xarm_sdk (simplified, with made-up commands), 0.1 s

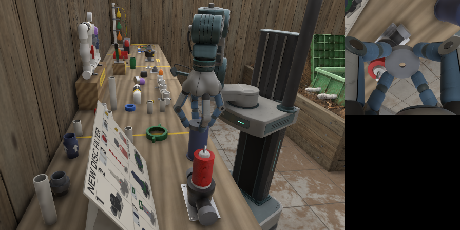R 547 212 239, -1 0 -100, -90 44 1, 52, tips 0 -36 157, 35 0 157, 0 35 158, -35 0 157. Base. Camera 990 677 558, -54 -73 -43, -81 58 4
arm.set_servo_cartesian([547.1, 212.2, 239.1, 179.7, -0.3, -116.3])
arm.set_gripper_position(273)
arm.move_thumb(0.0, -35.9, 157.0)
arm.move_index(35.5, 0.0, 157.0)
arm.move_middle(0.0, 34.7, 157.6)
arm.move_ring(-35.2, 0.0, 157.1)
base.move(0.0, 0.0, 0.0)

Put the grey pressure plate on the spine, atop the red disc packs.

arm.set_servo_cartesian([573.5, 265.4, 243.9, 179.8, 0.1, -115.9])
arm.set_gripper_position(195)
arm.move_thumb(0.0, -27.9, 154.5)
arm.move_index(23.8, 0.0, 152.8)
arm.move_middle(0.0, 20.9, 152.3)
arm.move_ring(-23.4, 0.0, 152.9)
base.move(0.1, 0.0, 0.0)
